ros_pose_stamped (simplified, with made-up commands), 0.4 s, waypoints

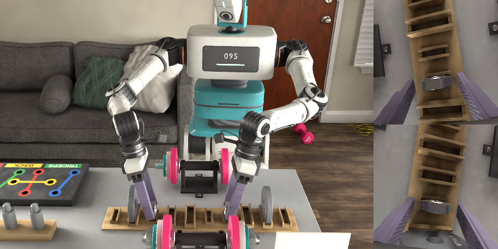R 647 -217 42, 16 25 -95, 98 7 19, 76. L 630 6 42, 18 -23 -96, -98 -7 -17, 75. Base. Camera 1555 -27 752, -90 -8 -43, -9 100 0
right_pose: {position: {x: 0.6466, y: -0.2166, z: 0.0423}, orientation: {x: -0.663, y: -0.732, z: -0.151, w: 0.025}}
right_gripper: {position: 0.0759}
left_pose: {position: {x: 0.6302, y: 0.0063, z: 0.0424}, orientation: {x: 0.716, y: -0.682, z: 0.147, w: 0.022}}
left_gripper: {position: 0.0752}
base: {forward: 0.0000, left: 0.0000, turn_left: 0.000}

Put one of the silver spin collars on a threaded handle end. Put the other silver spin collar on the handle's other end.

right_pose: {position: {x: 0.6472, y: -0.2153, z: 0.0363}, orientation: {x: -0.663, y: -0.732, z: -0.151, w: 0.025}}
left_pose: {position: {x: 0.6319, y: 0.0049, z: 0.0364}, orientation: {x: 0.716, y: -0.682, z: 0.148, w: 0.021}}
base: {forward: 0.0000, left: 0.0001, turn_left: 0.000}
